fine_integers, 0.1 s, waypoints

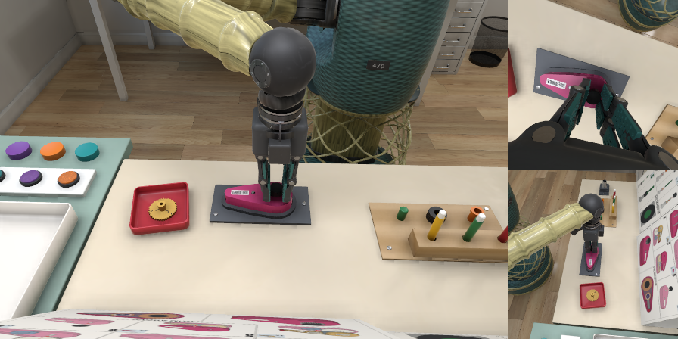R 728 -221 856, 0 0 -100, -13 99 0, 21. Camera 1164 -184 1311, -71 -12 -69, -17 99 -1
72834,-22094,85586,2042,-31308,-42,2099

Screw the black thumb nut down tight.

72795,-22109,85553,-7515,-30448,28,44
